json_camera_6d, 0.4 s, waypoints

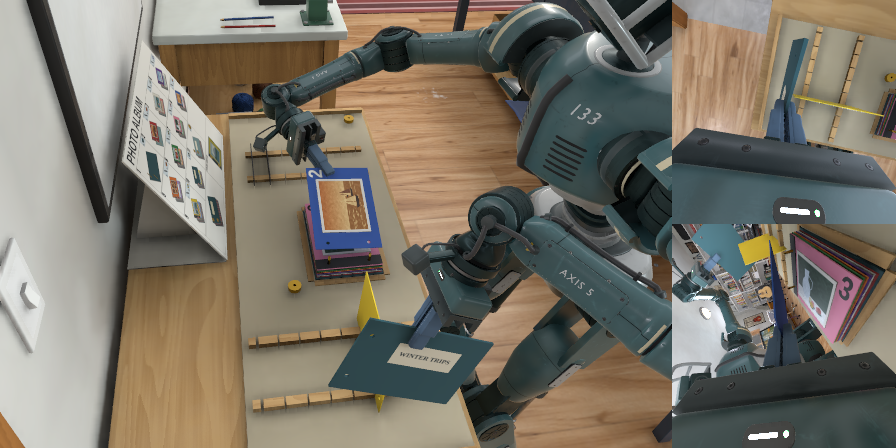R -18 -108 1202, 54 76 -37, -16 52 84, 1. L 109 151 785, -40 77 50, -16 -59 79, 3. Base. Camera 884, 5 -72 -70
{"right": {"position": [-0.018, -0.108, 1.202], "rotation": [-0.828, 0.390, -0.403, -0.162, 0.522, 0.837], "gripper": 0.001}, "left": {"position": [0.109, 0.151, 0.785], "rotation": [-0.902, -0.234, -0.362, -0.163, -0.591, 0.790], "gripper": 0.003}, "base": [0.000, 0.000, 0.000]}

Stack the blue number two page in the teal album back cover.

{"right": {"position": [-0.016, -0.101, 1.215], "rotation": [-0.831, 0.426, -0.357, -0.102, 0.514, 0.852], "gripper": 0.000}, "left": {"position": [0.109, 0.150, 0.785], "rotation": [-0.902, -0.234, -0.362, -0.163, -0.591, 0.790], "gripper": 0.000}, "base": [0.000, 0.000, 0.000]}
